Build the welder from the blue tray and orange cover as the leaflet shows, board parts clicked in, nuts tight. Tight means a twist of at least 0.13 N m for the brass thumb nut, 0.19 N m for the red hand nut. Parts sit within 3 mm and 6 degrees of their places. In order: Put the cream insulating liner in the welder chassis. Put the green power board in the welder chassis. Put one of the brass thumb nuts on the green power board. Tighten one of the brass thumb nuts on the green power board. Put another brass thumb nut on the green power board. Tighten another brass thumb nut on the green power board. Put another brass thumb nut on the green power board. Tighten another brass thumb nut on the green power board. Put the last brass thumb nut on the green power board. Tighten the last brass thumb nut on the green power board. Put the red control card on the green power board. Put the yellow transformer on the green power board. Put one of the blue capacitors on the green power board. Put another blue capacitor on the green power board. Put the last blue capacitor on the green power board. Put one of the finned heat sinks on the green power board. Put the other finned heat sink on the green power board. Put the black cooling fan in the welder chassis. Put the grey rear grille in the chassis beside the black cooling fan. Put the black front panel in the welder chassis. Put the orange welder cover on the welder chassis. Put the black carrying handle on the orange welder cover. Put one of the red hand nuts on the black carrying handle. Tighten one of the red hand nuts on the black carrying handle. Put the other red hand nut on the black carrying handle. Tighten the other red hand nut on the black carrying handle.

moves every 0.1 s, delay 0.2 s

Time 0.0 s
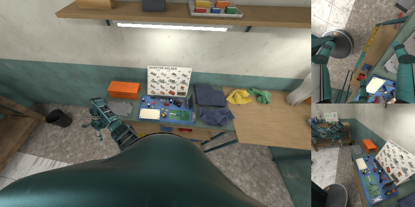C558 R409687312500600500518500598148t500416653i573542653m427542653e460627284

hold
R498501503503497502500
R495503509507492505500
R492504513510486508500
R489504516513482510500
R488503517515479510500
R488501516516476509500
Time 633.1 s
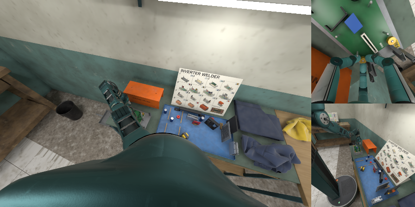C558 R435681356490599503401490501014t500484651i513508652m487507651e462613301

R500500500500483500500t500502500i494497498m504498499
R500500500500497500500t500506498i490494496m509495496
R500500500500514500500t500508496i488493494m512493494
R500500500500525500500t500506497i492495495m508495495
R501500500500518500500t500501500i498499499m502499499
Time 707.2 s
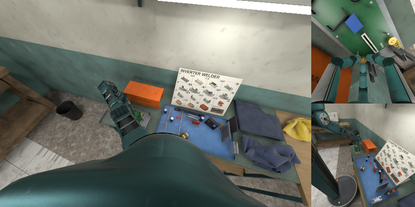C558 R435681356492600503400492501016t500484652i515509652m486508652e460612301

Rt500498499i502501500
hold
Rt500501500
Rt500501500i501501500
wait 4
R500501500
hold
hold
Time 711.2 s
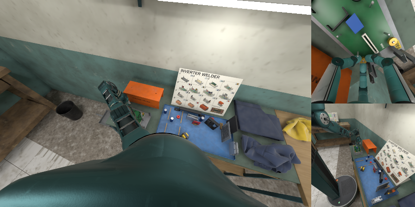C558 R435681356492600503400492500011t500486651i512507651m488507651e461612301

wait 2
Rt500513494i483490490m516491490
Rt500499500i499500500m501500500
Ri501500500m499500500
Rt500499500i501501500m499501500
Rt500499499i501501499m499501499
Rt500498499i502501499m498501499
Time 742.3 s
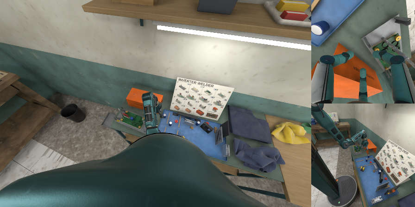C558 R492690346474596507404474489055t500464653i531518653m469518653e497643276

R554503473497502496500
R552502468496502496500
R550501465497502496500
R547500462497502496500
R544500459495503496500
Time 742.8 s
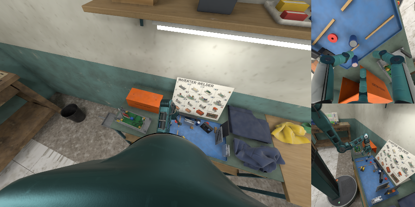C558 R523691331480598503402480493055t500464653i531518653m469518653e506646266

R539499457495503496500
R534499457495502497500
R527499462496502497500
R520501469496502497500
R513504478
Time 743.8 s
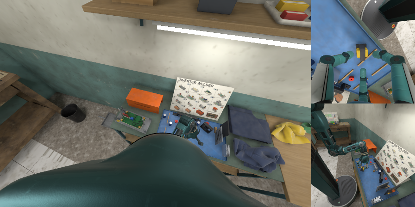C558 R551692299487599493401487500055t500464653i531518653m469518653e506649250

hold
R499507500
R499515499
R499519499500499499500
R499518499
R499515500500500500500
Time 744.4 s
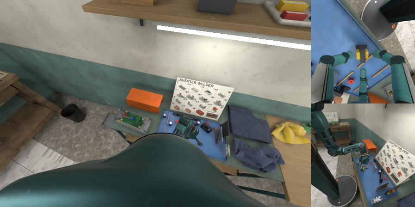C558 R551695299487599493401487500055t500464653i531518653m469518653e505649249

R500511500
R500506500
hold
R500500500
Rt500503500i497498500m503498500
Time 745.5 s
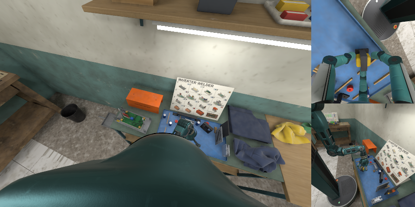C558 R550703299488599493401488500044t500470653i527515653m474515653e504649248

Rt500529485i465480476m534480477
Rt500522490i472484484m525485485
Rt500524488i470483482m527484484
Rt500528485i466480477m532482479
Rt500531483i463479474m534480476
Ri463478474
Rt500531483i462478473m535480475
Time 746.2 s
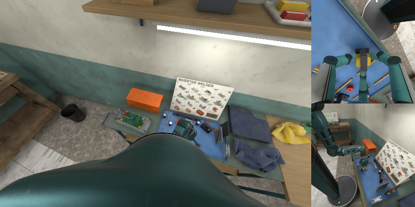C558 R550703299488599493401488500038t500473652i524514652m478513651e504649247

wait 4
R500498500
hold
hold
hold
R500484500
R499467501
R494457503500499500500i463477473
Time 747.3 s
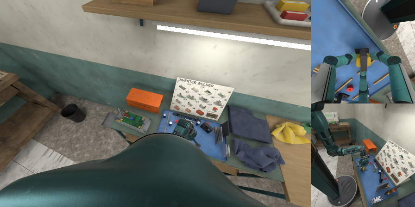C558 R550702299488599492401488500038t500473652i524514652m478513651e504649247

R487455506500498500500i463477473
R473463513500495500500i463477473
R461475519500491500500i463477473
R455483522500490500500i463477473
R453486522501490500500i463477473
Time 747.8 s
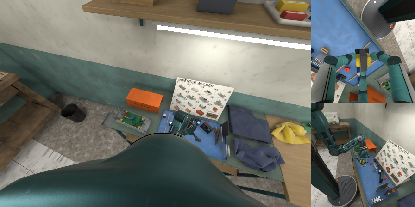C558 R544682302489599493401489496037t500473652i524514652m478513651e505649251

R453486521505490499500i463476473
R454486521509490499500i463476473m535480476
R454487521511490499500i463476473
R453487521511490500500i463476473
R453487522509490502500i463476473
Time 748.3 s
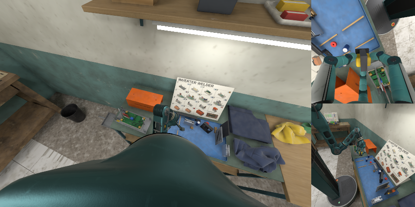C558 R516673315493600500404494474037t500473652i524514652m478513651e503649254

R454487522508490502500i463476473
R454487522507490502500i463476473
R454486523506490503500i463476473m534480477
R454486522504490503500i463476473
R454487522503489503500i463476473
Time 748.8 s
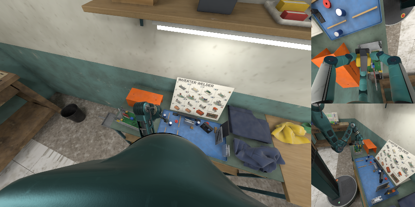C558 R491666326490599514410497456037t500473652i524514652m478513651e498648259

R454491523500489501500i463476473
R455498522497489500500i463476473
R464516518493492499500i463476473
R476534513490496497500i463476473
R488545507489498496500i464476473
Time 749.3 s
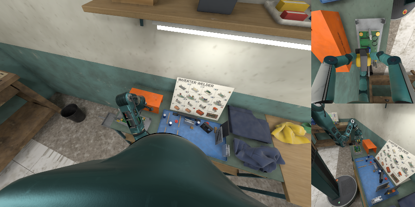C558 R468662337486598512420496440037t500473652i524514652m478513651e487643272

R497548503489500496500i464476473
R501545501490501496500i464475473
R501539500492500497500i463475473
R501529500495500498500i463475473
R501520500i464475473
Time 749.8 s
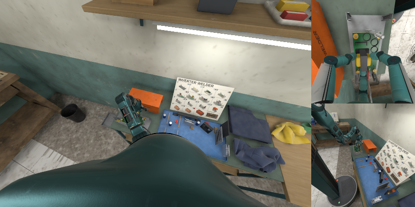C558 R461685341493599491422490439037t500473652i524514652m478513651e483640279

R500510500i464475473m534481477
Ri464475473
Ri464475472
Ri464475472
Ri463475472
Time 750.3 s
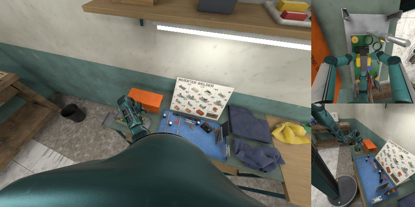C558 R461695341495599487421488439037t500473652i524514652m478513651e482639280

Rt501531482i463475472
Ri463475472
Ri463475472
Rt501532482i462474470m535480476
R500501499501500499500i462474470
R499503499502500497500i462474470
R499504500i462474470
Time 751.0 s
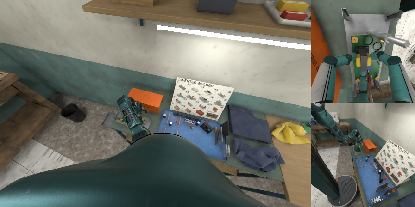C558 R461695341495599487421488439037t500473651i524514652m478513651e482639280

R500503500501500499500i462474470
R500503500i462474470
R500504500i462474470
R500505500i462474470
R500499500i462474470
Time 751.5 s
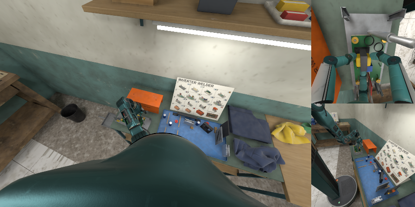C558 R461697341498599489421492439037t500473651i524514651m478513651e482639279

Ri462474470
Rt501533481i462474470
Ri462474470m535481476
Ri462474470
Ri462474470
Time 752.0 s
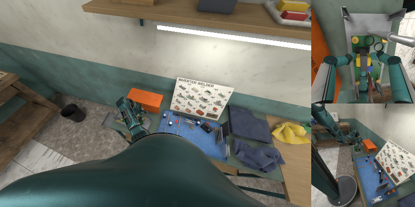C558 R461697340498599489421492439037t500473651i524514651m478513651e482639279

Ri462474470m534481477
R501501500i462474470m534481477
R501501499i462473470m534481477
R501501499i463474471m534481477
R501501500t501533481i462473470m534481477
R500501501t501533481i462473470m534481477
Rt501533481i463474470m534481477
R499501500t501533481i463474471m534481477
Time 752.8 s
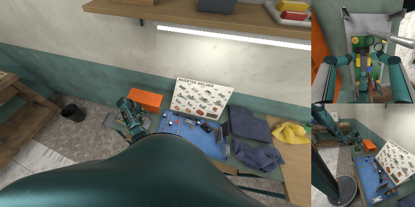C558 R461697341498599489421492439037t500473651i524514651m478513651e482639279

Rt501533481i463474470
R499501499t501533481i462473469
Rt501533481i462473469
R500501498t501532482i462473470
R501501498t501532482i462473470
R502501499i462473470
Rt501533481i462473469
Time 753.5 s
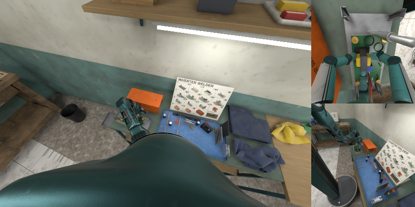C558 R461697341499599489421492439037t500473651i524514651m478513651e481639279

R502501500t501533481i462473470
R502501501t501533481i462473470m534481478
R500501502t501533481i463473471m534481478
R499501502t501533481i463473471m534481478
R498501501t501533481i463473471m534481478
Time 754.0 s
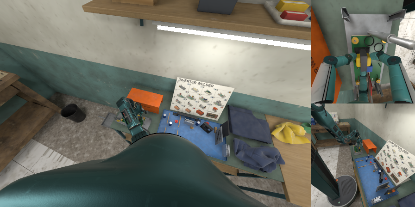C558 R461697341498599489421492439037t500473651i524514651m478513651e482639279

R498501500t501533481i463473471m534481478
R498501499t501533481i462473469m534481478
R499501498t501533481i462473469m533481478
R500501498t501532482i462473469
R501501498t501532482i462473469
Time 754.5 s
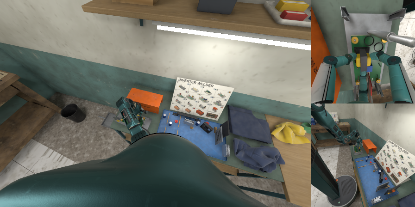C558 R461697340499599489421492439037t500473651i524514651m478513651e481639279

R501501499t501532482i462473469
R500501500t501533481i462473469
Rt501533481i463473470
Rt501533481i463473470
R500501500t501533481i463473470
Rt501533481i463473470
Rt501533481i463473470
R500502500t501533481i463473470
R500504500t501533481i463473469
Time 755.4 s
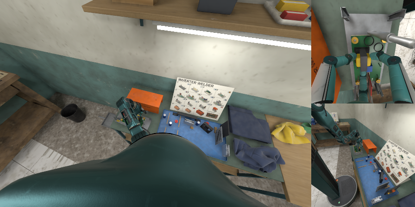C558 R461697341498599489421492439037t500473651i524514651m478513651e482639279

R500505500t501533481i463473470
R500506500t501532482i464473471m533482478
Rt501532482i464473471
R500500500t501532482i464473471
Rt501532482i464473472
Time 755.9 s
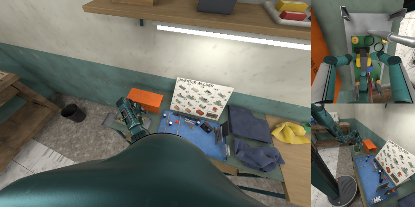C558 R461698341499599490421493439037t500473651i524514651m478513651e481639280

Rt501533482i463472470
R500500500t501533481i464473471
Rt501533482i464473472
Rt501532482i463473471
R500500500t501532482i463472471
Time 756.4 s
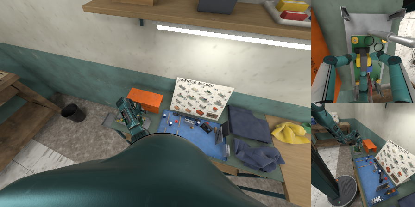C558 R461697341499599489421492439037t500473651i524514651m478513651e481639279

R500499500t501533482i463473471
R500498500t501533482i463472471m533482479
Rt501533481i463472470
Rt501533481i463472470m533482479
Rt501533481i463472470m533482479
Rt501533481i463472470m533482479
Rt501533481i463472470m533482479
Rt501533481i463472470m533482479
Rt501533481i463472470m532482479
Rt501533481i463472470m532482479
Rt501533481i463472470
R501499500501500501500t501533481i463472470
R501500500t501533481i463472470m532482479
R500502499501500500500t501533481i463472470m532482479
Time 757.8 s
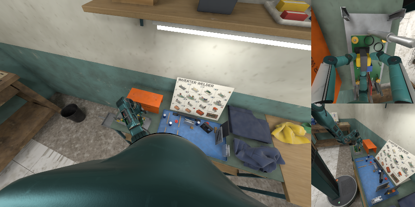C558 R461697340498599489421492439037t500473651i524514651m478513651e482639279

R500504500t501533481i463472470m532482479
R500505500t501533482i463472471m532482479
R500499500t501533482i464472472m532482479
Rt501532482i464472472m532482479
Rt501533481i463472470m532482479
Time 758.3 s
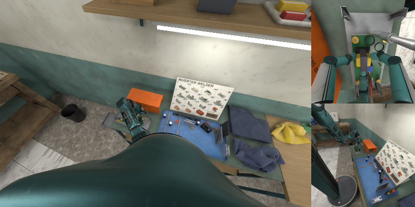C558 R461697341498600491421493439037t500473651i524514651m478513651e482640279

Rt501534480i463472470m532482479
Rt501534481i464472471
Rt501533481i464472471m532482479
Rt501533482i463472471m532483480
R501501499t501533481i463472470
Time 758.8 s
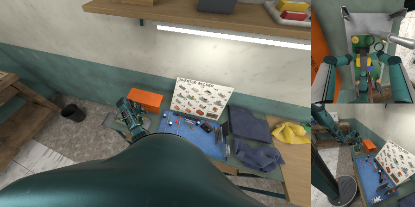C558 R461697341498600491421492439037t500473651i524514651m478513651e482640279

R501502499t501533481i463472471
Rt501533482i464472471
R500503499t501532482i464472472
Rt501532482i464472471m532483480
R501501500t501532482i463472471
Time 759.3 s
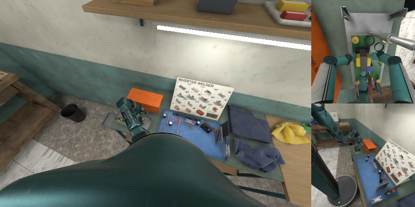C558 R461697341498600491421492439037t500473651i524514651m478513651e482640279

R502500499t501533481i463472470m532483479
R501501499t501534481i464472471m532483480
R500500499t501533481i464472471m532483480
Rt501532482i464472472m532483480
R500500499t501532482i463471470m532483480
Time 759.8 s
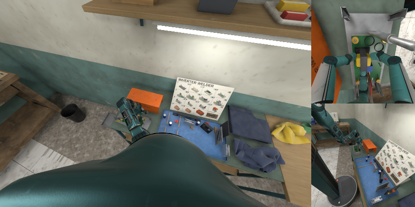C558 R461697341498600491421492439037t500473651i524514651m478513651e482640278

R499499499t501533481i463471470m532483480
R498499500t501533481i463471470m532483480
R498500501t501533482i463471470m532483480
R499501501t501533482i464471471m532483480
R499502501t501533482i464471471m531483480
R500502500t501533481i464471470m531483480
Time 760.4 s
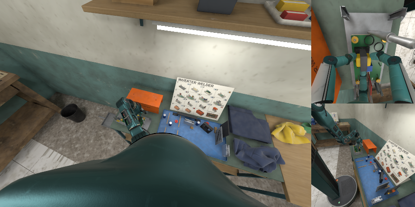C558 R460697340498600491421492439037t500473651i524514651m478513651e482640278

R500501500t501533481i463471470m531483480
R500502499t501533481i463471470m531483480
R500503499t501533481i464471470m531483480
R500505499t501533481i464471470m531483480
R500505500t501533481i463471470m531483480
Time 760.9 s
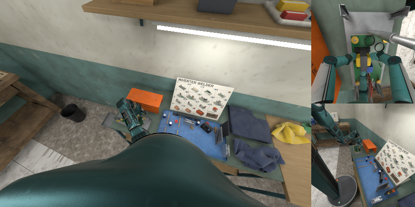C558 R460698341498600491421493439037t500473651i524514651m478513651e482640278

R500506500t501533482i464471471m531483481
R500507500t501533481i464471471m531483481
R500508499t501533481i464471471m531483481
R500509499499500501500t501533481i464471471m531483481
Rt501533482i464471471m531484481
R500510499t500531483i461478473m537479473
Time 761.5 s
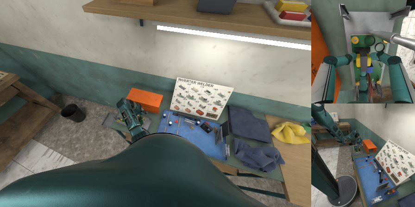C558 R460699341497600491421493439037t500473651i524514651m478513651e481640279

R500511499499500499500
R500512499
R501513499498500499500
R501513498
R501514498498501499500
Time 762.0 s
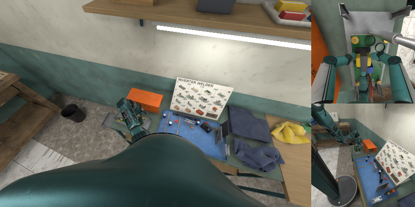C558 R460699342497600491421492439036t500473651i524514651m479512650e481639280

R502514498498501498500
R502514497498500497500m534480475
R502515497
R502515497498499498500
R503514497498499498500m533481477
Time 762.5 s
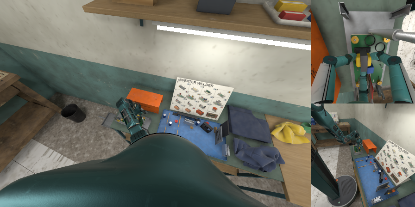C558 R460700342500600490421494439035t500473651i524514651m480511649e480638282

R503514496499499498500
R503515496499499497500
R500501502499500501500
hold
hold
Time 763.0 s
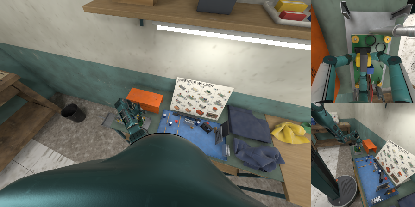C558 R460700342504599491422497438034t500473651i524514651m481511647e479638282

hold
hold
hold
Rt500524489i468482481m525486485
Rt500509497i488493496m509495496
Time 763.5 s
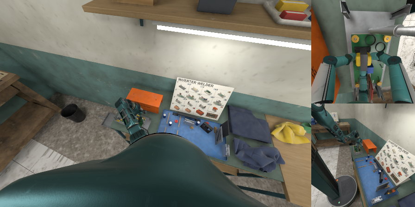C558 R460700342502599490422495438034t500473651i524514651m482510648e480638281

Rt500499500i500500501m500500501
Rt500499500i501500500m499500500
Rt500498500i501500500m499501500
Rt500498500i501500499m498501500
Rt500497500i501501499m498501500
Rt500498500m498501500
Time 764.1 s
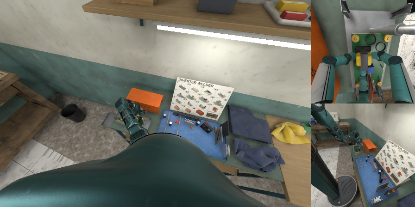C558 R460700341502599489422495438039t500471651i527516652m480511649e480638281

Rt500500499
Rt500501500
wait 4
R500501500
hold
hold
hold
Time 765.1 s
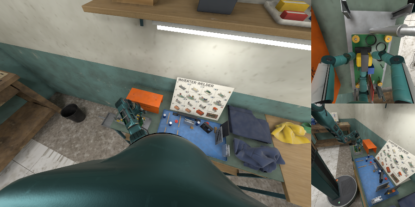C558 R460700341502599490422495438043t500469651i529517652m478513649e480638281

hold
hold
Ri499499500
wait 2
R500485500
R500469500
R500458500
R502453499t500500502i499499501m496502504
R510453498t500502502i497498501m498501504
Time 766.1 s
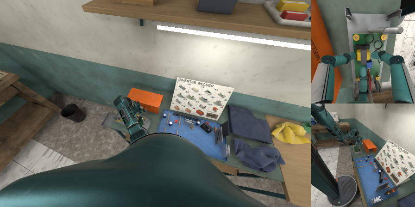C558 R460691341502599490422495438042t500469651i528516652m478513649e480638280

R521458496500500499500t500503501
R535474493501499500500t500504500i496498500m502499501
R546490491501498500500t500505498i495497498m505497498
R550501490501498500500t500512496i486492494m514492494
R550505490502498500500t500501500i499499500m501500500
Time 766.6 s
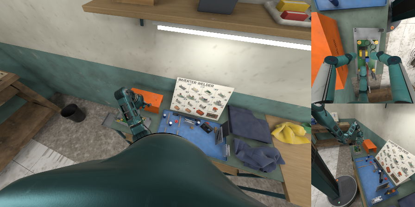C558 R471671339501600492422496437039t500473653i525514653m476514653e483639280

R550507490502498500500t500497502m496502502
R550507490502498500500t500494502m493504503
R549507490502498499500
R549507490502498499500
R550507490502499500500
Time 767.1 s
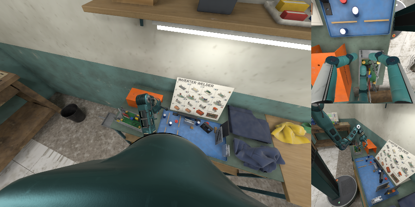C558 R499674334500600495425497434034t500474652i522513652m478513652e496646269

R549508491503499500500
R546513491503498500500
R540520492502498499500
R524527495
R509531498
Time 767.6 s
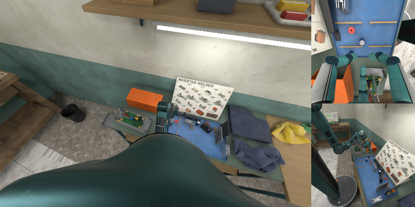C558 R525680330500600499427499432035t500474652i522513652m477513652e504648259

R502527500
R500520500
R500511500
hold
hold
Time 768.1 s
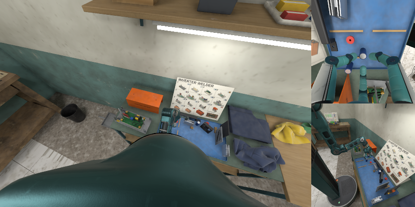C558 R530693329501600500427500431035t500474652i522513652m477513652e504649254

hold
hold
R499508500500500501500
R499516501
R499517500
R500513500
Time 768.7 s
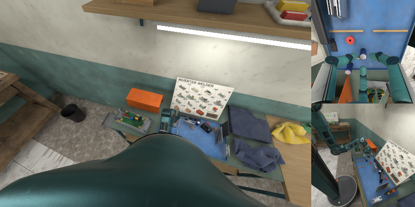C558 R530695329500600500427500431035t500474652i522513652m477513652e504649253

R500507500
hold
hold
R500500500t500502500i498499500m502499500
Rt500505500i496498500m504498500
hold
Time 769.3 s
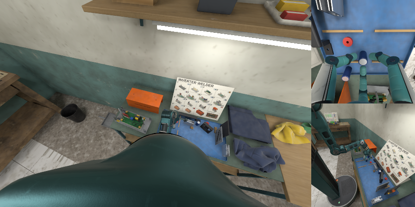C558 R530700329500600500427500431035t500474652i522513652m477513652e504649253

Rt500504500i496498500m504498500
Rt500504500i496498500m504498500
Rt500504500i496498500m504498500
Rt500503499i496498498m505497498
Rt500513493i483490490m518490489
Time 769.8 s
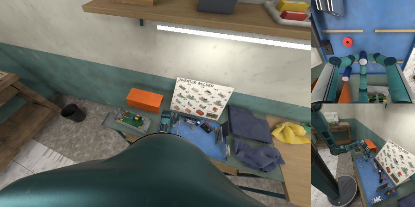C558 R530700329500600500427500431024t500480652i518510652m482510652e504649253

Rt500523487i472484480m529483479
Rt500525485i470483478m531482477
Rt500527484i468482475m533481474
Rt500528482i467481473m534480472
Rm535480471
Rt500529481i466480471m535479470
